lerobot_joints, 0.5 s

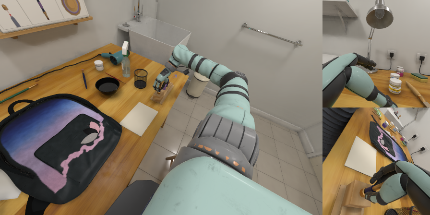R joints -1 85 9 81 153 -98 -58, 388 -523 93, 0 0 -100, 28 96 0, 18, tips 12 24 105, 20 54 105, 5 55 105. L joints -48 52 25 125 46 16 58, 342 449 119, 74 -52 -43, -67 -62 -41, 81, tips 13 10 103, 18 -89 104, 3 -89 105. Torso joints 171. Base. Head -55 43. Camera 151 -69 532, 26 -60 -76, -80 -57 18
{"right_j1.pos": -0.7, "right_j2.pos": 84.9, "right_j3.pos": 8.7, "right_j4.pos": 80.9, "right_j5.pos": 153.2, "right_j6.pos": -98.2, "right_j7.pos": -58.2, "right_grip.pos": 23, "right_thumb_x.pos": 12.5, "right_thumb_y.pos": 23.8, "right_thumb_z.pos": 104.7, "right_index_x.pos": 20.0, "right_index_y.pos": 54.4, "right_index_z.pos": 104.8, "right_middle_x.pos": 5.0, "right_middle_y.pos": 55.0, "right_middle_z.pos": 105.5, "left_j1.pos": -47.7, "left_j2.pos": 52.0, "left_j3.pos": 24.6, "left_j4.pos": 124.6, "left_j5.pos": 46.3, "left_j6.pos": 15.8, "left_j7.pos": 57.8, "left_grip.pos": 100, "left_thumb_x.pos": 12.7, "left_thumb_y.pos": 10.3, "left_thumb_z.pos": 103.3, "left_index_x.pos": 17.8, "left_index_y.pos": -89.0, "left_index_z.pos": 104.3, "left_middle_x.pos": 3.4, "left_middle_y.pos": -89.5, "left_middle_z.pos": 105.3, "t1.pos": 170.8, "forward.pos": 0.0, "left.pos": 0.0, "turn_left.pos": 0.0, "pan.pos": -55.0, "tilt.pos": 42.9}

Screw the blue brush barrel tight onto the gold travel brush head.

{"right_j1.pos": 11.5, "right_j2.pos": 85.0, "right_j3.pos": -1.4, "right_j4.pos": 75.5, "right_j5.pos": 159.0, "right_j6.pos": -113.3, "right_j7.pos": -63.5, "right_grip.pos": 23, "right_thumb_x.pos": 12.6, "right_thumb_y.pos": 23.8, "right_thumb_z.pos": 104.8, "right_index_x.pos": 20.0, "right_index_y.pos": 55.3, "right_index_z.pos": 105.8, "right_middle_x.pos": 5.0, "right_middle_y.pos": 54.4, "right_middle_z.pos": 105.5, "left_j1.pos": -47.7, "left_j2.pos": 52.0, "left_j3.pos": 24.6, "left_j4.pos": 124.6, "left_j5.pos": 46.3, "left_j6.pos": 16.0, "left_j7.pos": 57.8, "left_grip.pos": 100, "left_thumb_x.pos": 12.7, "left_thumb_y.pos": 10.2, "left_thumb_z.pos": 103.3, "left_index_x.pos": 17.8, "left_index_y.pos": -89.0, "left_index_z.pos": 104.3, "left_middle_x.pos": 3.4, "left_middle_y.pos": -89.4, "left_middle_z.pos": 105.3, "t1.pos": 170.8, "forward.pos": 0.1, "left.pos": 0.0, "turn_left.pos": 0.0, "pan.pos": -55.0, "tilt.pos": 42.9}
